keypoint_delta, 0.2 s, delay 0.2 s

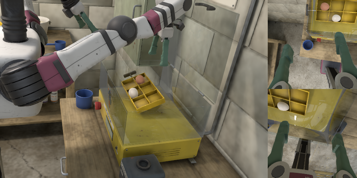R 129 332 909, 1 100 0, 30 0 -95, 100. L -160 299 1088, 49 81 33, 60 -4 -80, 97. Camera 737, 5 46 88, 99 -12 0

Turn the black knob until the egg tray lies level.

R503478494509493513510504514 L565532579445520501530518423
